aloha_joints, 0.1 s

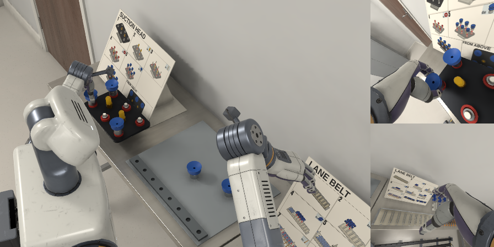R joints 100 34 -58 110 -106 112 -113, 498 -118 519, 0 0 -100, 100 0 0, 96, tips 15 -12 123, 21 106 124, 4 106 125, -13 107 122, -28 104 102. L joints -25 35 65 87 18 -74 33, 161 797 103, 0 -1 -100, -6 -100 1, 38, tips 23 -21 124, 23 -75 126, 5 -72 125, -10 -40 59, -21 -39 54. Torso joints 841. Base. Camera 122 -775 1445, 18 69 -70, 96 -28 -3
[-0.435, 0.617, 1.141, 1.510, 0.319, -1.293, 0.584, 0.40, 0.023, -0.021, 0.124, 0.023, -0.075, 0.126, 0.005, -0.072, 0.125, -0.010, -0.040, 0.059, -0.021, -0.039, 0.054, 1.751, 0.587, -1.009, 1.914, -1.858, 1.956, -1.980, 1.00, 0.015, -0.012, 0.123, 0.021, 0.106, 0.124, 0.004, 0.106, 0.125, -0.013, 0.107, 0.122, -0.028, 0.104, 0.102, 0.841, 0.000, 0.000, 0.000]

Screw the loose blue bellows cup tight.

[-0.466, 0.614, 1.159, 1.509, 0.406, -1.240, 0.469, 0.24, 0.013, -0.042, 0.119, 0.022, -0.063, 0.123, 0.006, -0.063, 0.122, -0.010, -0.040, 0.058, -0.020, -0.040, 0.052, 1.749, 0.588, -1.010, 1.911, -1.860, 1.953, -1.985, 1.00, 0.015, -0.012, 0.123, 0.021, 0.106, 0.124, 0.004, 0.106, 0.125, -0.013, 0.107, 0.122, -0.028, 0.104, 0.102, 0.841, 0.000, 0.000, -0.001]
